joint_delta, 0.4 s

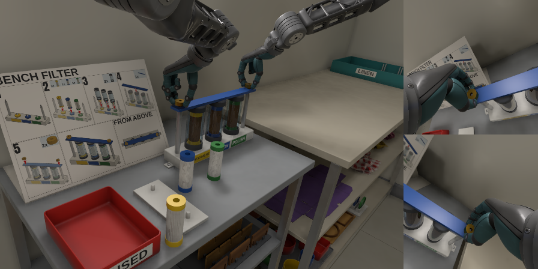R joints -22 49 -46 116 -26 -51 78, 259 -214 199, 1 -1 -100, 100 0 1, 21, tips 15 28 124, 23 63 125, 6 65 125, -10 44 56. L joints -6 32 -65 110 -30 -74 90, 259 95 199, 0 -1 -100, -97 -23 1, 21, tips 14 -29 124, 23 -65 125, 7 -64 125, -10 -43 56. Torso joints 713. Base. Camera -325 630 487, 61 -66 -44, -70 -71 9

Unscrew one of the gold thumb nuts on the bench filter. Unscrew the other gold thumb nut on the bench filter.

R723656298472737790150485t498512497i500497499m501494498r500500500 L460319599408461258733485t505484496i499507498m500507498r500501501 B500500500
